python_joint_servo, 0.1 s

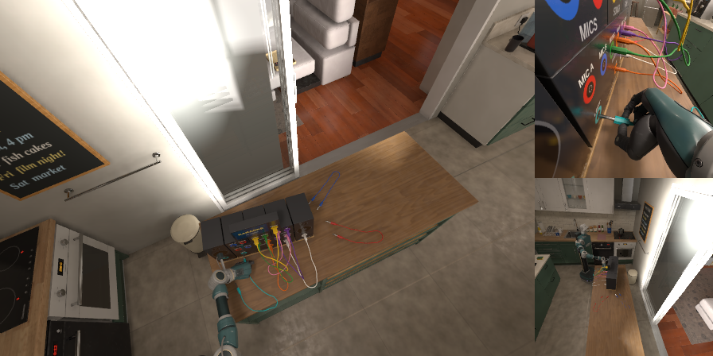R joints 83 32 -99 67 -137 69 -48, 754 -238 896, 44 15 -88, 30 -95 -1, 2, tips 18 34 106, 19 57 109, 6 45 63, -10 43 56, -22 42 51. Torso joints 686. Base. Camera 527 -600 2213, 49 23 -84, 21 -97 -14
arm.servo_j([1.443, 0.567, -1.731, 1.168, -2.394, 1.211, -0.839])
arm.gripper.move(0.002)
arm.move_thumb(0.018, 0.034, 0.106)
arm.move_index(0.019, 0.057, 0.109)
arm.move_middle(0.006, 0.045, 0.063)
arm.move_ring(-0.010, 0.043, 0.056)
arm.move_little(-0.022, 0.042, 0.051)
torso.move(0.686)
base.move(0.000, 0.000, 0.000)

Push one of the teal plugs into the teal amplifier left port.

arm.servo_j([1.442, 0.555, -1.730, 1.150, -2.391, 1.208, -0.845])
arm.gripper.move(0.000)
arm.move_thumb(0.019, 0.041, 0.103)
arm.move_index(0.020, 0.049, 0.104)
arm.move_middle(0.006, 0.045, 0.062)
arm.move_ring(-0.010, 0.043, 0.055)
base.move(0.000, 0.000, -0.001)
